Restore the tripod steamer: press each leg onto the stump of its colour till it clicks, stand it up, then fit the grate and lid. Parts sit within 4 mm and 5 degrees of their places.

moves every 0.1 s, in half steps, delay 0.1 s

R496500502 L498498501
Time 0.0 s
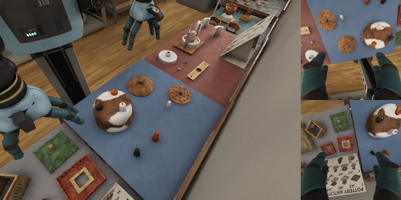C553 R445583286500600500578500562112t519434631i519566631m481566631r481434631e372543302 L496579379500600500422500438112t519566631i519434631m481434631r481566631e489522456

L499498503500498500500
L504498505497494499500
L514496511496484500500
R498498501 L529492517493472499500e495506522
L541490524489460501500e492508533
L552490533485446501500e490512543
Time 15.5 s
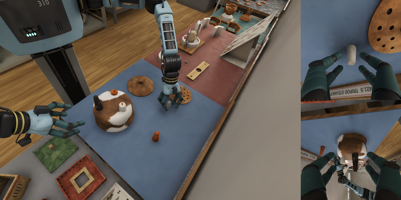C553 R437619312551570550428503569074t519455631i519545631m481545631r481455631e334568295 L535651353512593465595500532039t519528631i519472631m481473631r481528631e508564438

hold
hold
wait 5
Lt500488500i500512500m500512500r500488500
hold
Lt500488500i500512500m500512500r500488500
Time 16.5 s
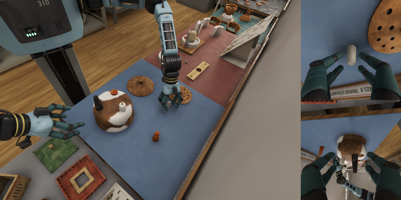C553 R437619311550571550428503569074t519455631i519545631m481545631r481455631e334568295 L535651353512593465595500532024t519520631i519479631m481479631r481521631e508564438

Lt500496498i500506498m500506498r500494498
Lt500483492i500525488m500525488r500475488
Lt500470482i500543469m500541470r500459470
Lt500464475i500549456m500544459r500456459
Li500549456m500537465r500463465
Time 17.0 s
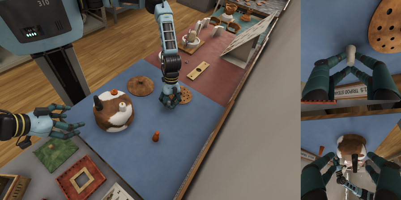C553 R437619311550571550428503569074t519455631i519545631m481545631r481455631e334568295 L535651353512593465595500532013t519514629i519484630m481495626r481505626e508564438

L496490500t500466477i500549455m500537465
L491474500
L479452494500502500500
L461434488500506500500
L440420478500510500500e497466508
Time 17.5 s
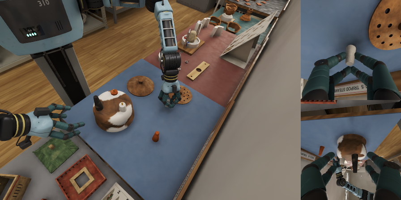C553 R437619311550571550428503569074t519455631i519545631m481545631r481455631e334568295 L533646353512593465595500532013t519513629i519484630m481496626r481505626e507563439

L421416472500514500500e497464499
L409416464500518500500
L401418462500520500500
L397422462501520502500
L395426463501520502500
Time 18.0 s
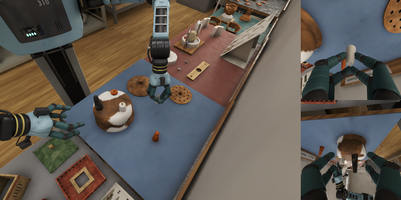C553 R437619311550571550428503569074t519455631i519545631m481545631r481455631e335568295 L513627344508593464598499520013t519513629i519484630m481496626r481505626e507554438

L392428462501520502500
L391430460500520500500e490464453
L391436460500520500500t500467478i500549454e488462448
L394442461500520500500e485462447
L405454466501518502500
